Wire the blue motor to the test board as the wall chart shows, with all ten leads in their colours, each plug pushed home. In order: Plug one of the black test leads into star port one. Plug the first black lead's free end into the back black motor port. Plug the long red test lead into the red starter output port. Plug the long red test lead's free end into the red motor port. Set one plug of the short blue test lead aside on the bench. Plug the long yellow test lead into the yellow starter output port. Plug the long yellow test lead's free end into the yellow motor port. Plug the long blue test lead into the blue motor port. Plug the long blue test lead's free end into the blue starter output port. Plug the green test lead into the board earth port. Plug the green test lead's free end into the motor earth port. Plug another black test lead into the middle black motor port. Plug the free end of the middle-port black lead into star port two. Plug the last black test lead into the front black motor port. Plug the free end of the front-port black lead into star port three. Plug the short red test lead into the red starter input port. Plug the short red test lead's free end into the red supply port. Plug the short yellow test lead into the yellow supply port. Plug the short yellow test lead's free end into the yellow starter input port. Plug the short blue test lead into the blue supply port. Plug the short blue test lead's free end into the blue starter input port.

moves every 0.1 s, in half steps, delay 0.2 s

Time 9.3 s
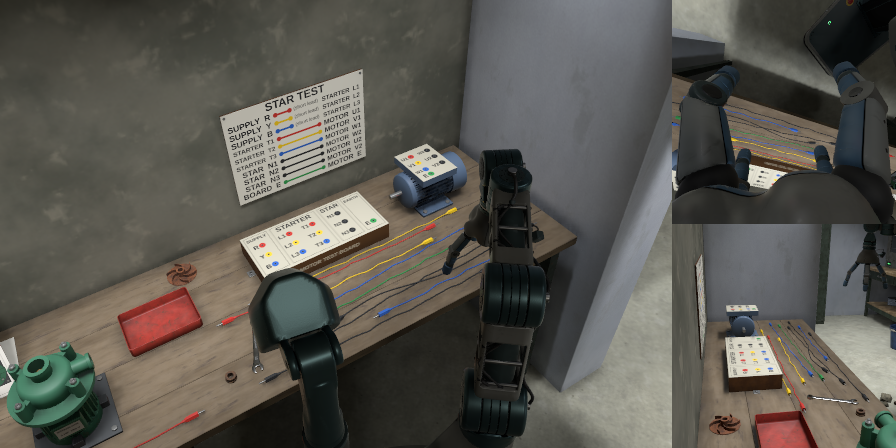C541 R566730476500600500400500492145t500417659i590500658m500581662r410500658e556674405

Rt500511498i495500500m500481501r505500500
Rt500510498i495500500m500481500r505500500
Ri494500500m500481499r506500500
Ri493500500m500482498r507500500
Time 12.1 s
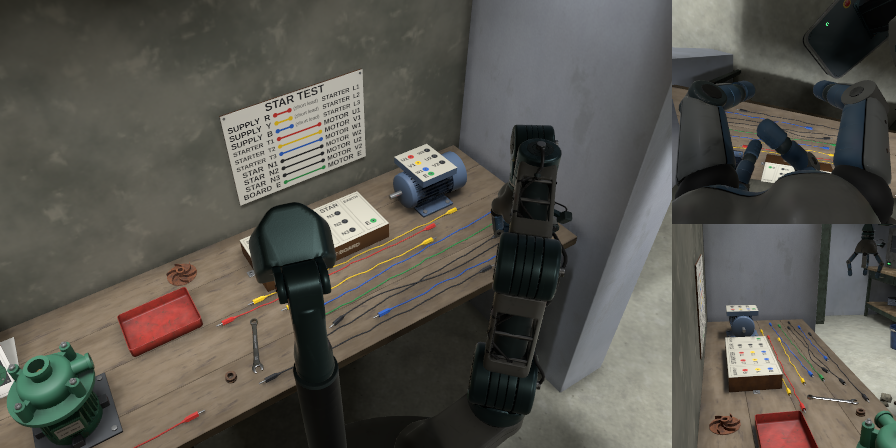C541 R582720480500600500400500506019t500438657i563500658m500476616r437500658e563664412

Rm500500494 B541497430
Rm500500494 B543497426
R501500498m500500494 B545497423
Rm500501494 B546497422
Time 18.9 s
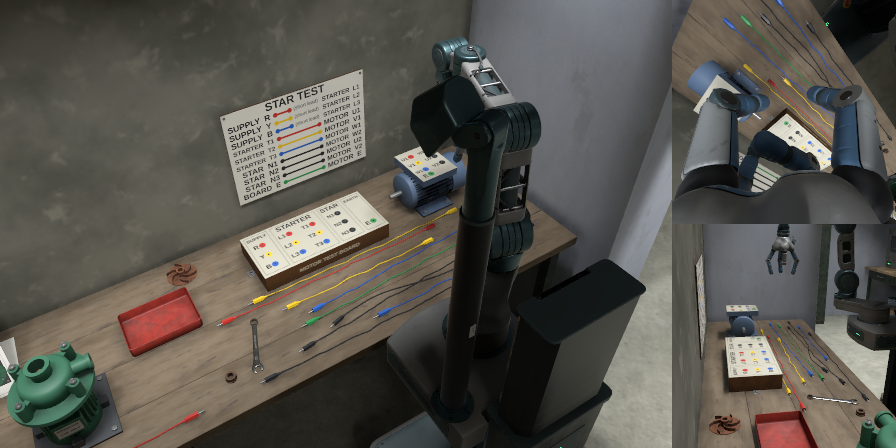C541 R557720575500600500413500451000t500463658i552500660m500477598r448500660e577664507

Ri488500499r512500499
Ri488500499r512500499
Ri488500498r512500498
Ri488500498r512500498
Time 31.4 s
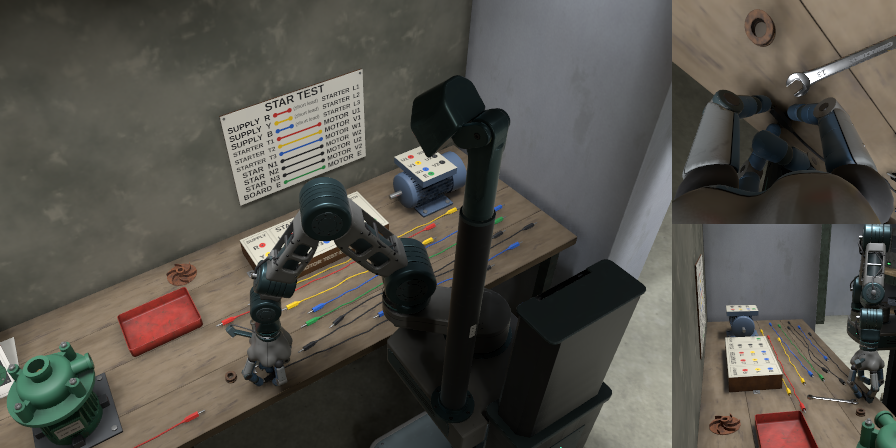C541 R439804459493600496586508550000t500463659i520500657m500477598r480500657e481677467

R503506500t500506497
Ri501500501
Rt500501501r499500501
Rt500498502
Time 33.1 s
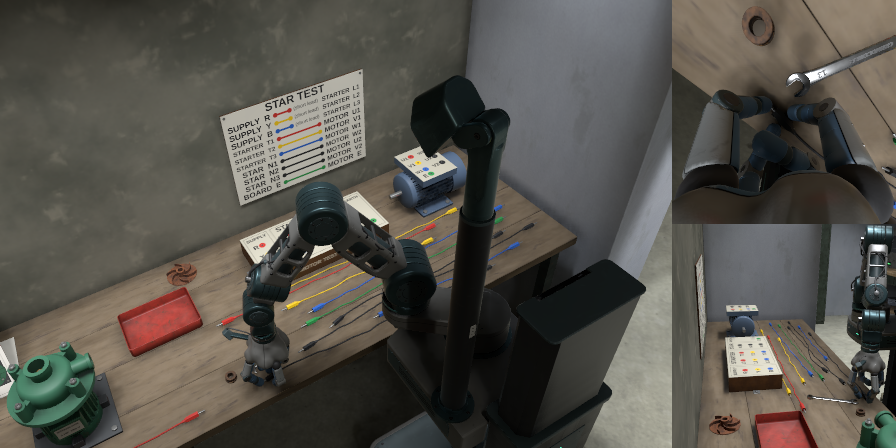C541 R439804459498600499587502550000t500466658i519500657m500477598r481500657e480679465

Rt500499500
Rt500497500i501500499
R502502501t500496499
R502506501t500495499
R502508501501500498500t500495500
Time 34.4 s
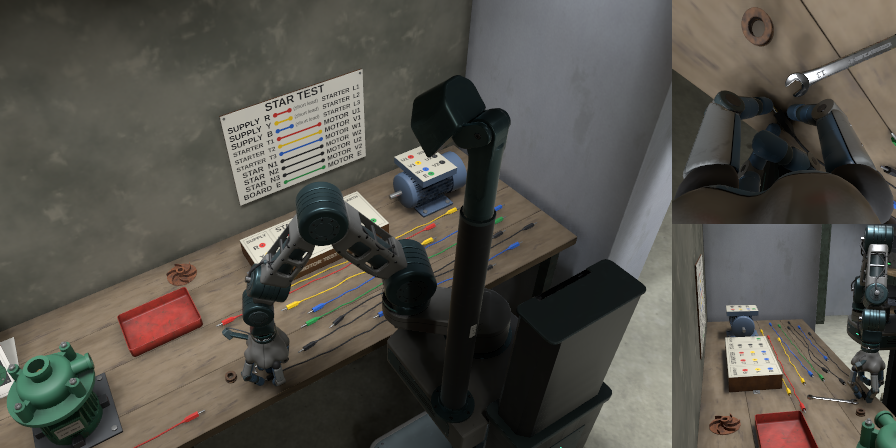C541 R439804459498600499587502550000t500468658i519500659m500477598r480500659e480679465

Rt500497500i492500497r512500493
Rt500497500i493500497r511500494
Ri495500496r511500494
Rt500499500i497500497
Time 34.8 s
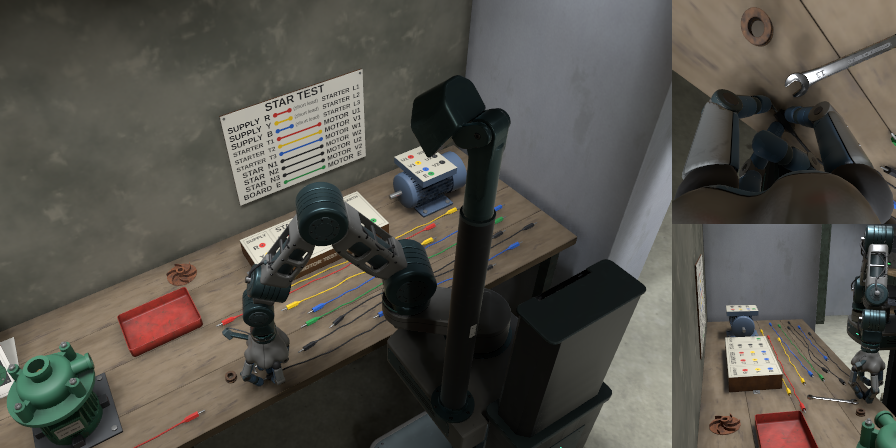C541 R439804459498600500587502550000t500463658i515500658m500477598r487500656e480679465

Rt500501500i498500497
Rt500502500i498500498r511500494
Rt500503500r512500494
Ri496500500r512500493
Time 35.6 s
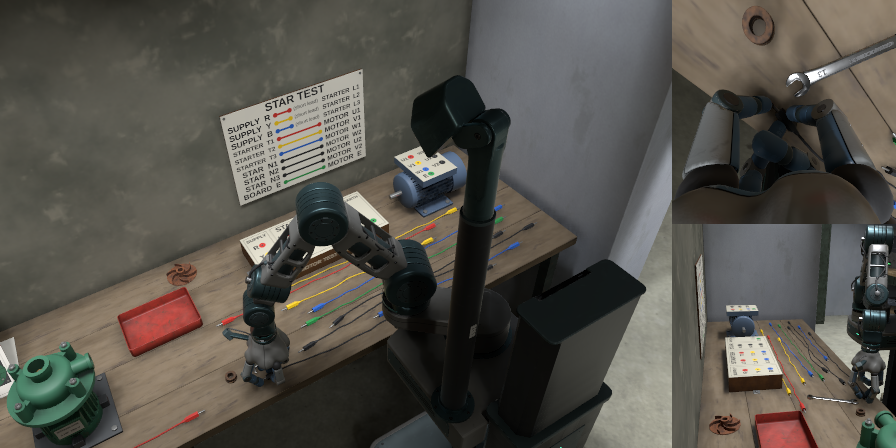C541 R439804459498600500587502550000t500465658i517500658m500477598r491500654e480679465

Rt500496500i491500498
Rt500495500i491500496r515500490
Rt500498501i491500495r514500491
Rt500501500i494500496
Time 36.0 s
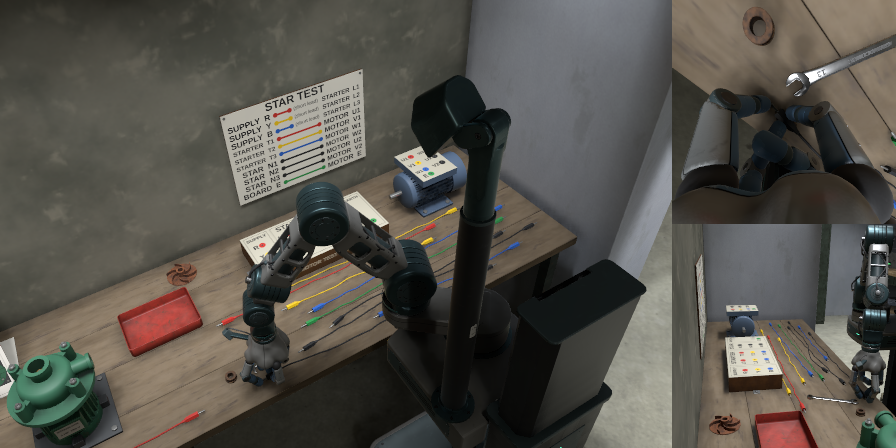C541 R439804459498600500587502550000t500462657i517500659m500477598r491500653e480678464

Ri494500496
Rt500502500i493500496
Ri491500495
Ri488500494
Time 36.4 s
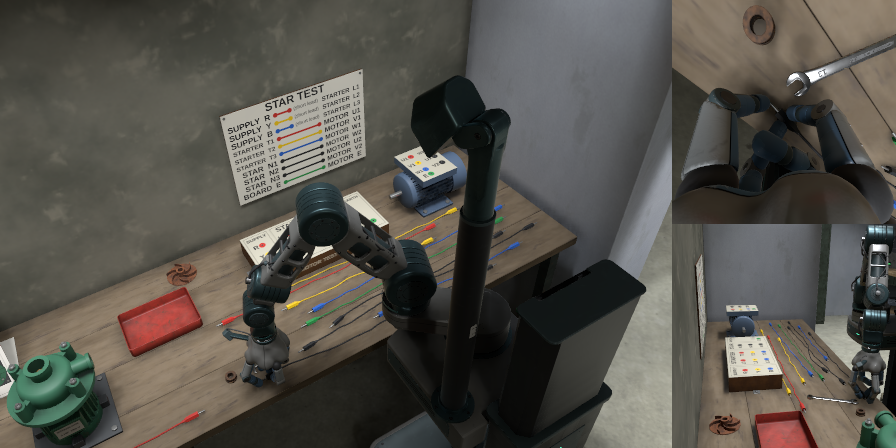C541 R439804459498600500586501550000t500462657i518500658m500477598r493500652e480679464

R502508504t500502500i487500494
Ri488500496
Rt500503500i490500497
Ri491500498
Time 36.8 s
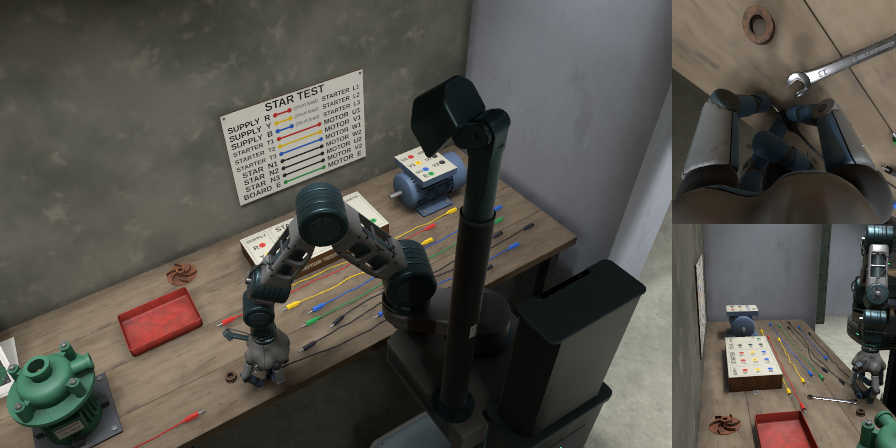C541 R439804459498600500586502550000t500463658i518500657m500477598r493500652e480679464

R502504504t500501500i491500498
R502490504497502500500
R502474504495502503500
R500460500495500506500t500498500i494500497
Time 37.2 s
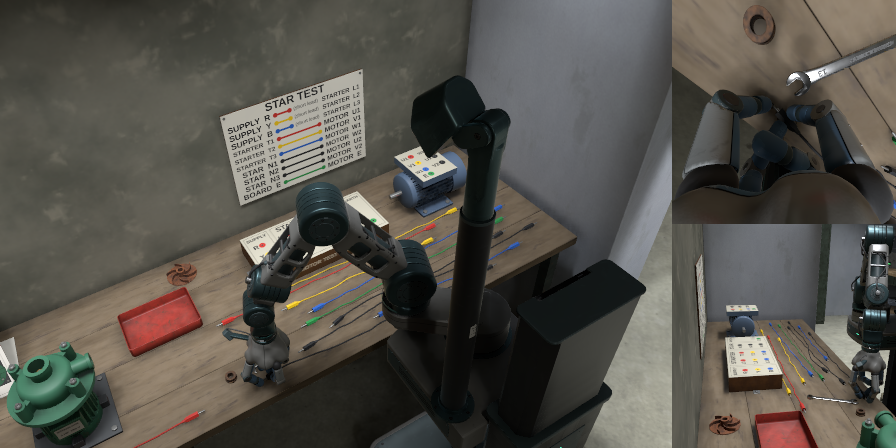C541 R439804459498600500586502550000t500465658i519500659m500477598r493500651e480679464

R501460498495500506500t500497500i493500496r511500493
R500476497t500496499i492500496r511500492
Rt500498499i488500494r511500492
R500500500t500501500i485500494
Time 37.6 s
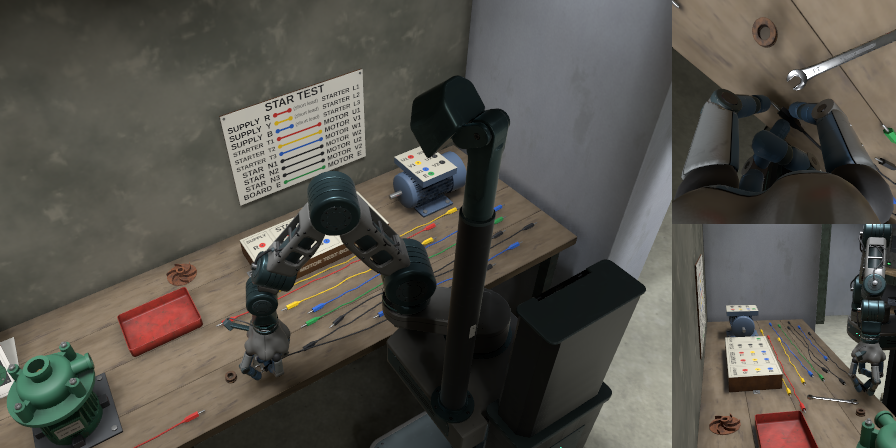C541 R439796459494600496587507549000t500462658i523500661m500477598r499500649e486674467

Rr509500493
hold
hold
hold
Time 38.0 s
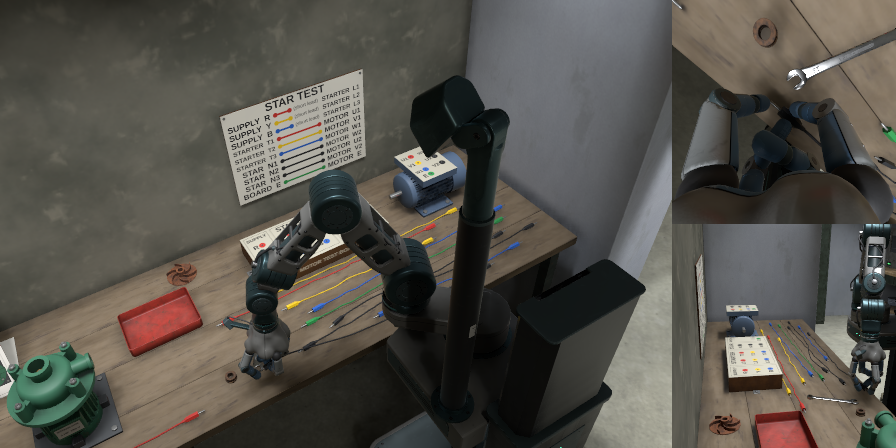C541 R439796459494600496587507549000t500462657i524500661m500477598r500500647e486674467

Rt500509500
Rt500510504
Rt500507504
Rt500500503r508500494
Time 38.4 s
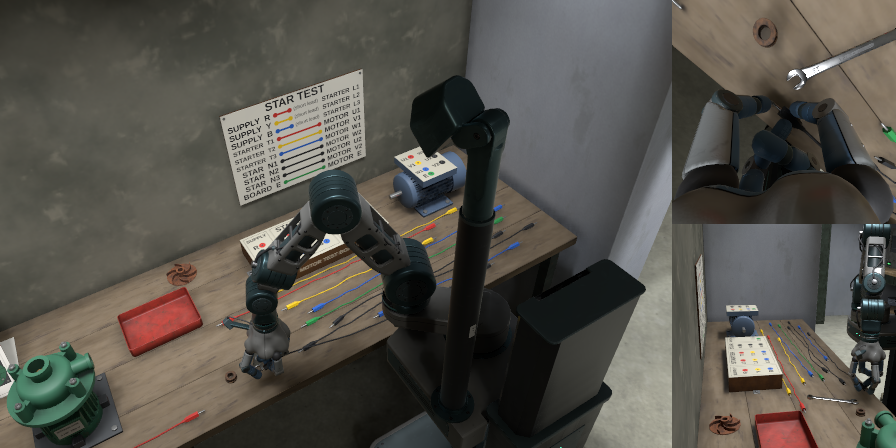C541 R439796459495600496587507549000t500466658i524500661m500477598r501500646e486674467

Rt500497501i484501494r509501493
Rt500496501i484501494r509501493
Ri484502494r508501494
hold
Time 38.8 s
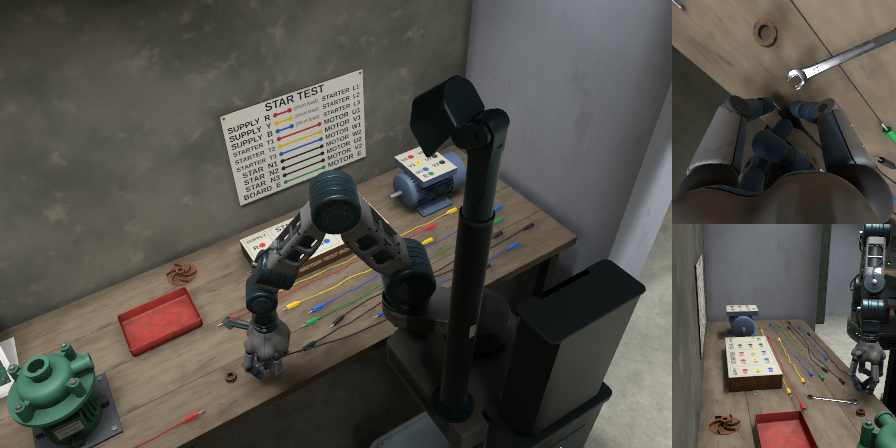C541 R439796459495600496587507549000t500468662i524500661m500477598r502500645e486674467

hold
hold
Rt500518495
hold
Rt500521493
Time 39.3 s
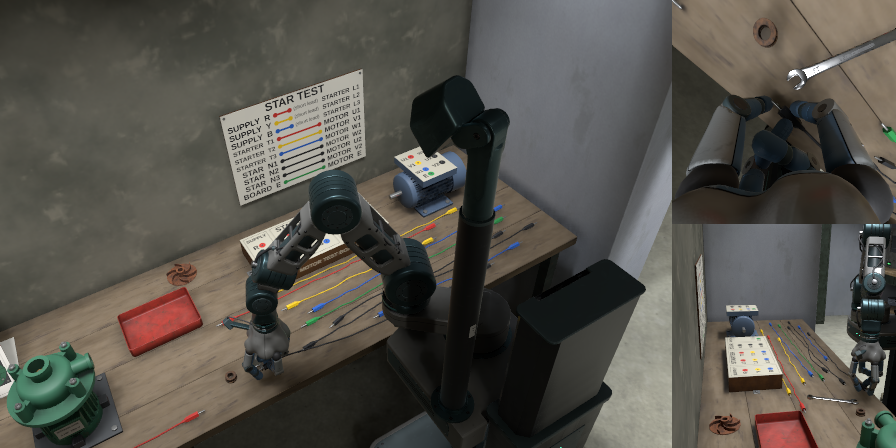C541 R439796459495600496587507549000t500467662i524500662m500477598r502500645e486674467

Rt500517493
Rt500517492r506500496
Rt500510494i482500493r504500497
hold
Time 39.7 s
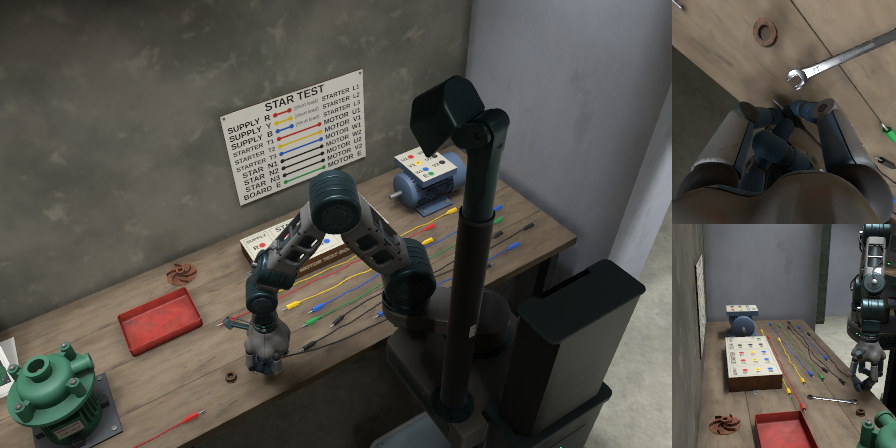C541 R439796459495600496587507549000t500489656i526500662m500477598r505500644e486674467

hold
hold
R502510494
R507522488
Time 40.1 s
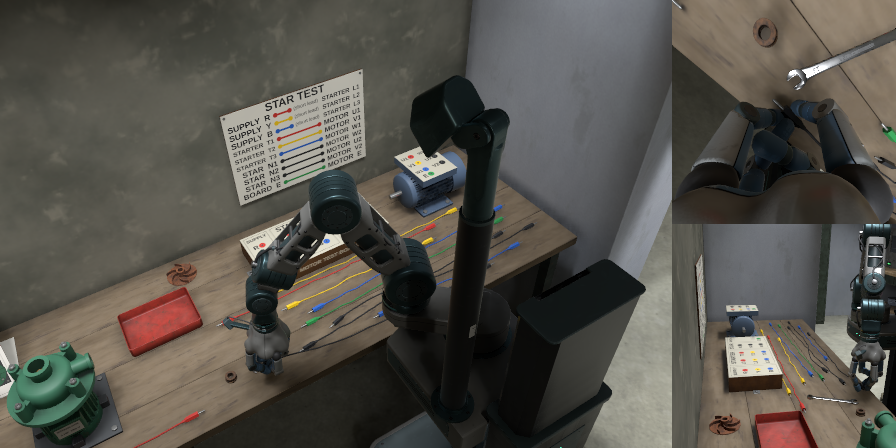C541 R439796459495600496587507549000t500489656i526500662m500477598r505500643e486674467

R509526486
R506524490
R504518495
R501514498
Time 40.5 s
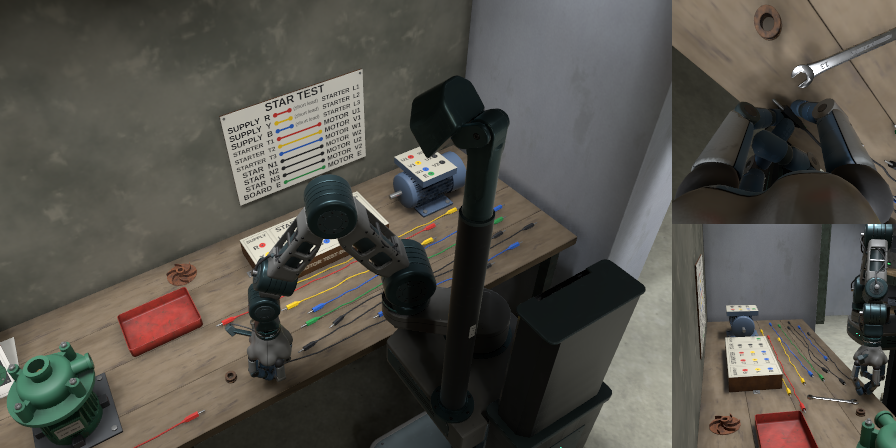C541 R441800457495600496587507549000t500489656i526500662m500477598r505500643e484675466

hold
hold
hold
Rt500485502i502500499r493500507
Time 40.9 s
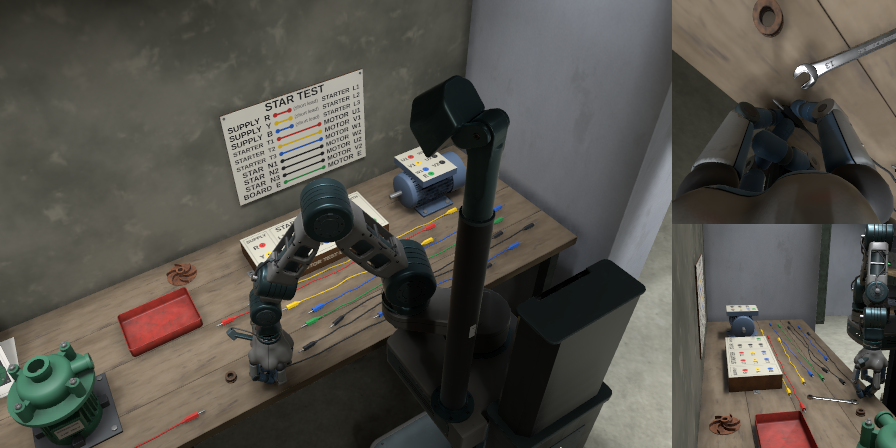C541 R441803456495600496587507549000t500489656i526500662m500477598r505500643e482677465

R502500501t500487500i507500499r486500510
Rt500487500i507500499r485500510
Rt500485501i504500499r487500507
R500500500t500486502i494500497r488500505
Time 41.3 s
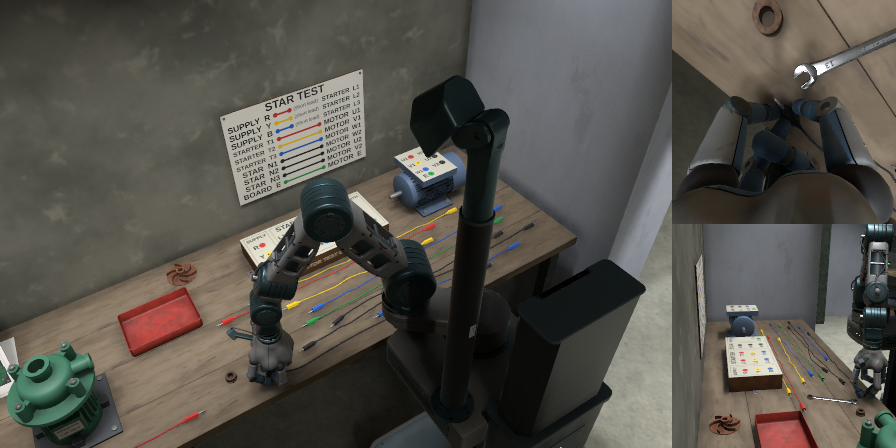C541 R441803456495600496587507549000t500478656i530500661m500477598r496500650e482677465

Rt500492501i491500496r488500504
Ri492500497r490500503
Rt500501500r494500502
Ri497500500
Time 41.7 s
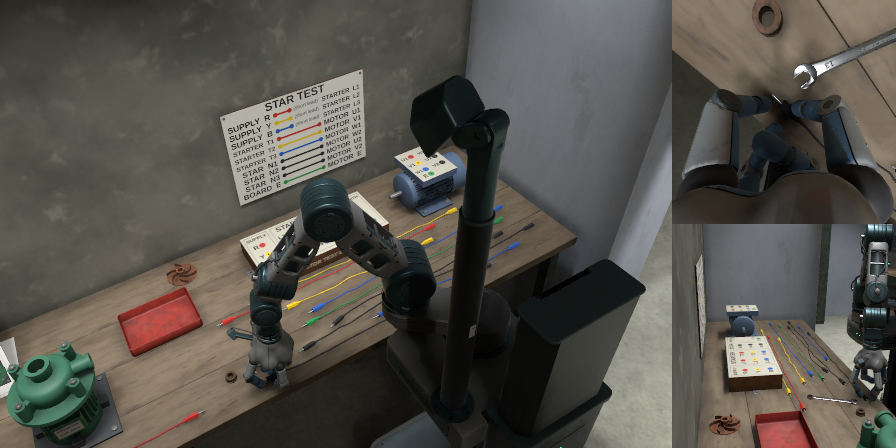C541 R441803456495600496587507549000t500464657i526500658m500477598r482500656e482677465

hold
Ri499500500
hold
hold
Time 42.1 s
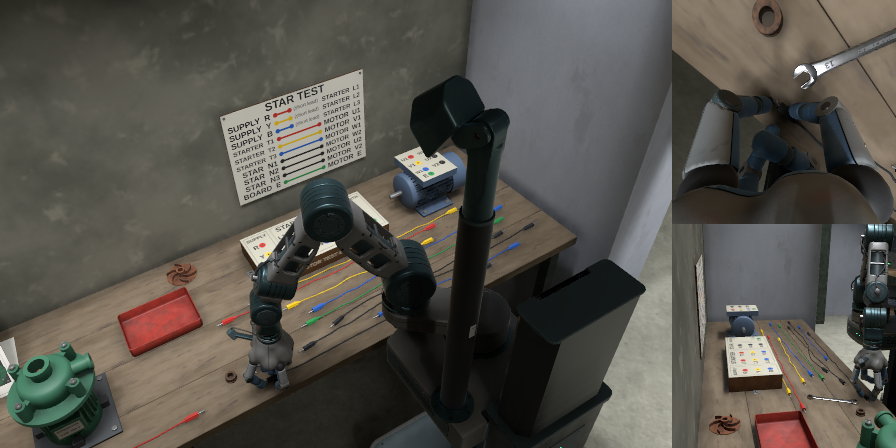C541 R441803456495600496587507549000t500465657i522500658m500477598r478500657e482677465

Ri498500500r502500500
hold
hold
hold
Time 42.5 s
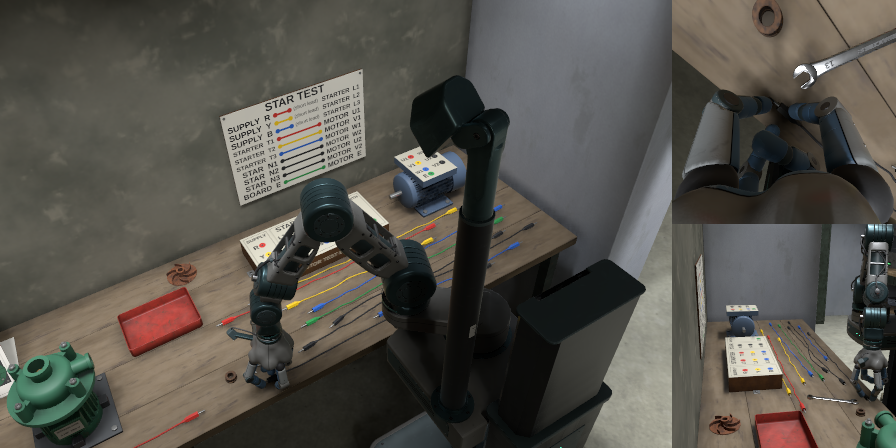C541 R441803456495600496587507549000t500465657i521500658m500477598r479500658e482677465

hold
hold
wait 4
R500486500501500498500
R501468498504500495500
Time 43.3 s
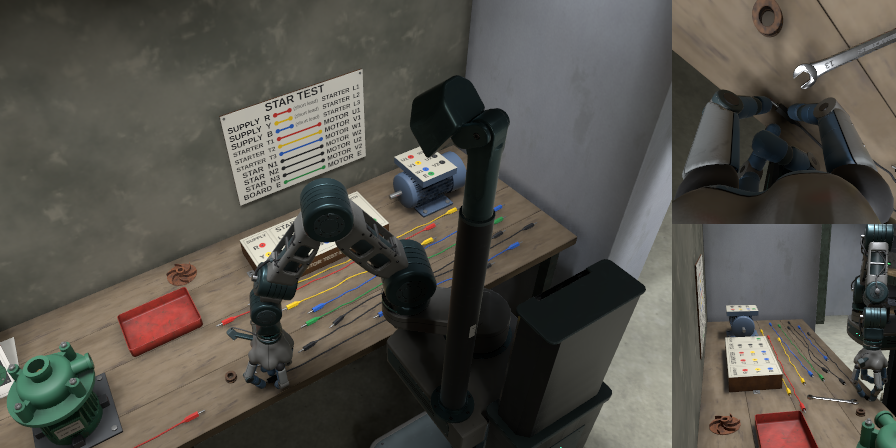C541 R441803456495600496587507549000t500465657i520500658m500477598r480500657e482677465

R511454493505500494500
R522450487505500494500
R524458484502500494500
R522470487501500496500
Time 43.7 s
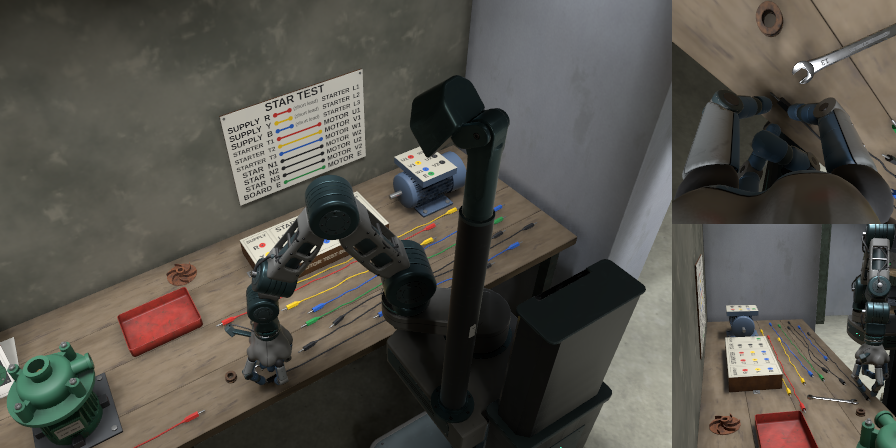C541 R442797456497600498587503550000t500465657i520500658m500477598r480500657e486674464

R512486492
hold
hold
R500500500
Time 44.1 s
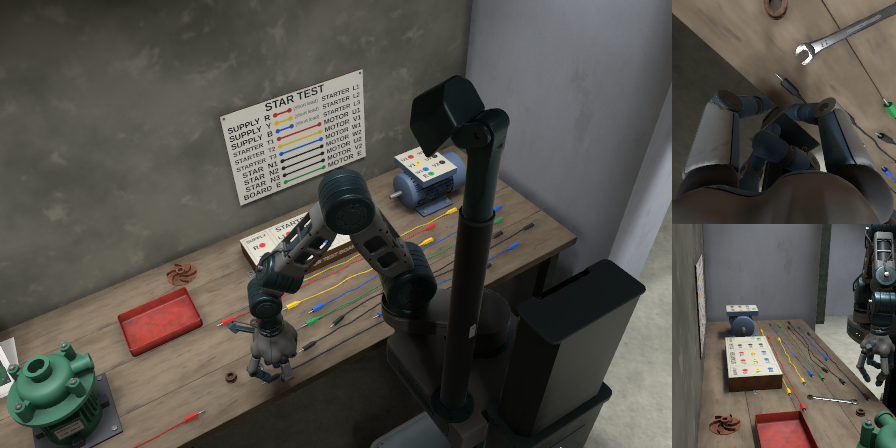C541 R446790453500600499587501550000t500465657i520500658m500477598r480500657e492670463

hold
hold
hold
R491512511500498503500
R482528521498496506500
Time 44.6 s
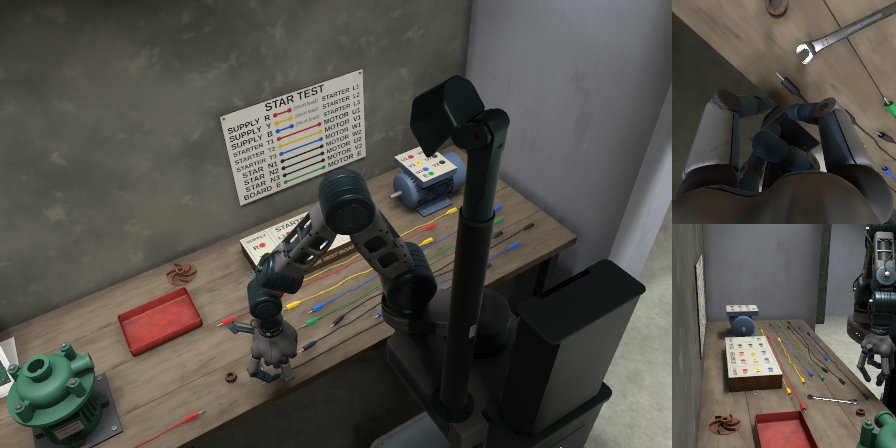C541 R446790453500600499587500550000t500465657i520500658m500477598r480500657e492670463

R477542528495494509500
R477548528495496509500
R486540517498498506500
R495530506
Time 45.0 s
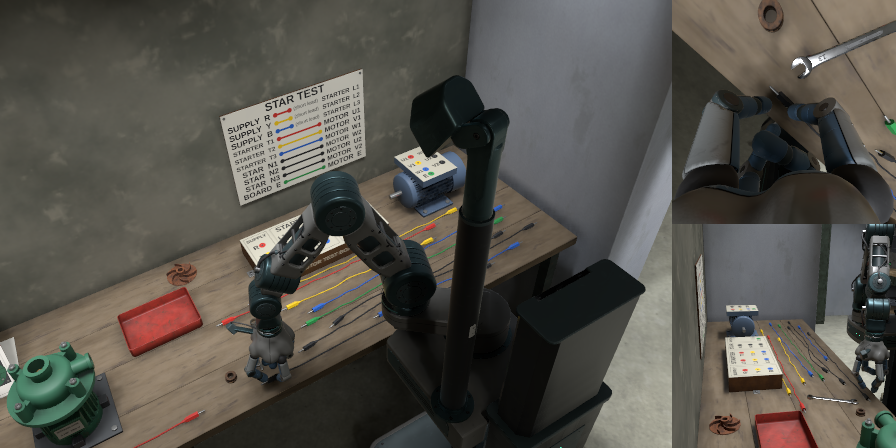C541 R442797457496600497585505552000t500465657i520500658m500477598r480500657e488673465

R500518500
R500514500
R500512500
R502510501
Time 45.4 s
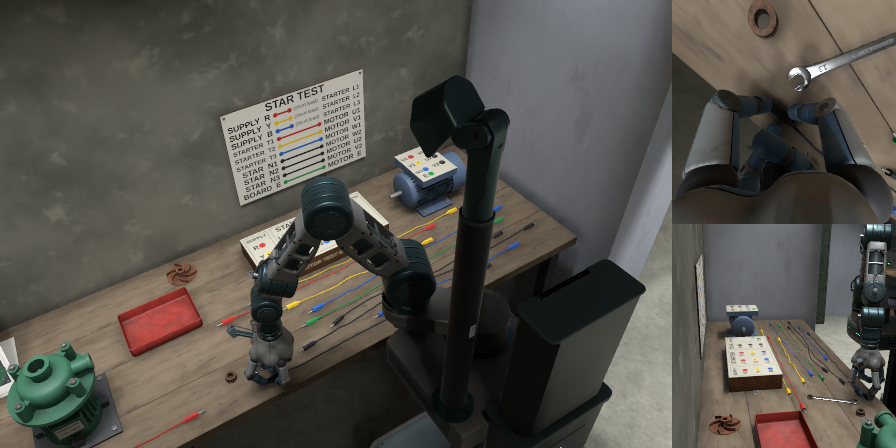C541 R441803459494600497585507553000t500465657i520500658m500477598r480500657e482676466

R502508501
Rt500499502
Rt500498502
Rt500496503
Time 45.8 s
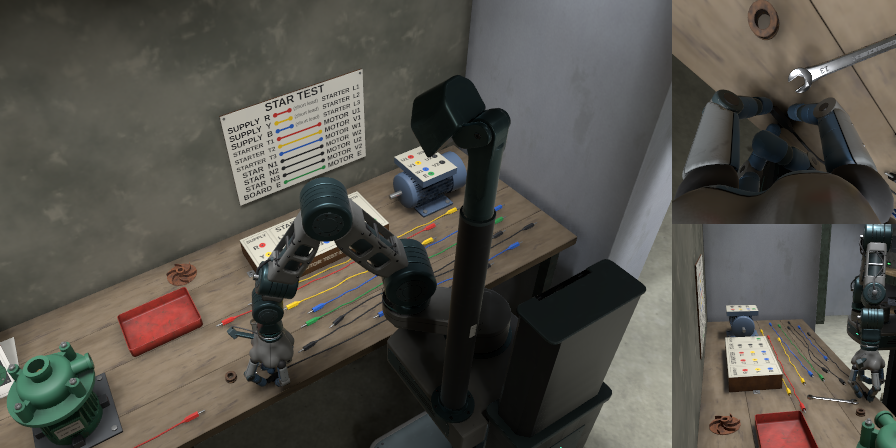C541 R440804459493600496585508553000t500466657i520500658m500477598r480500657e482677466

Rt500495503
Rt500494502
Rt500495501
Rt500497499
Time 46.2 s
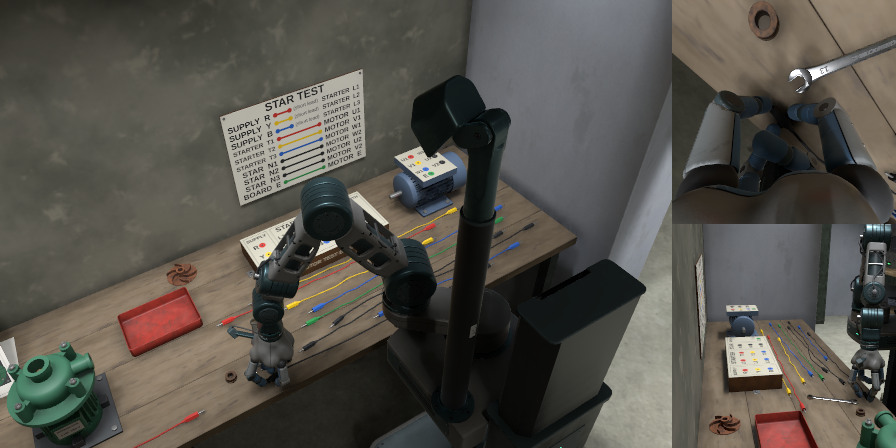C541 R440804459492600496585509553000t500465659i520500658m500477598r480500657e482677466

Rt500498499i496500500r504500500
Ri492500500r515500493
Rt500500501i493500500
Rt500502501i493500500
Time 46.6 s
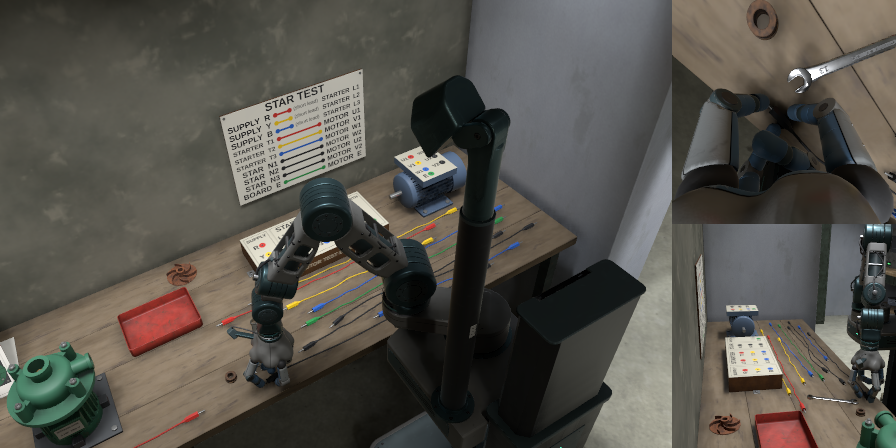C541 R440804459493600497585507553000t500460658i519500658m500477598r482500657e482677466

Ri492500499r508500496
Ri492500497
Ri492500495
Ri495500496
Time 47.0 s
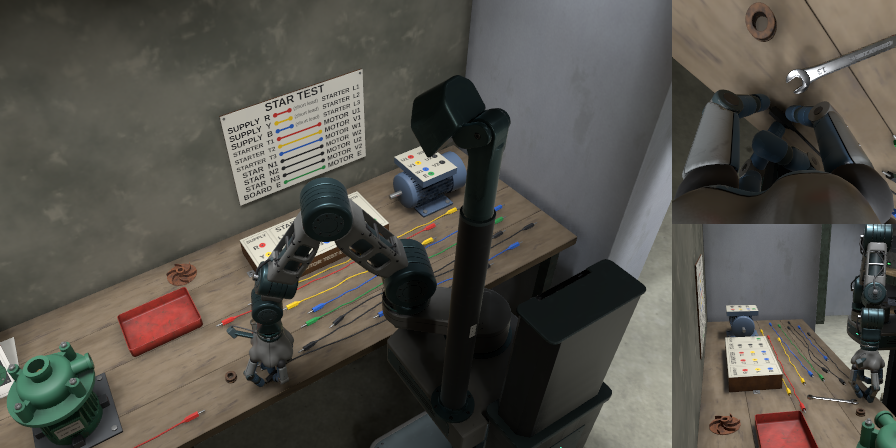C541 R440804459493600498585507552000t500462659i516500659m500477598r489500654e482677466

Ri496500497
Ri495500496
R504506498i493500496
Ri491500495
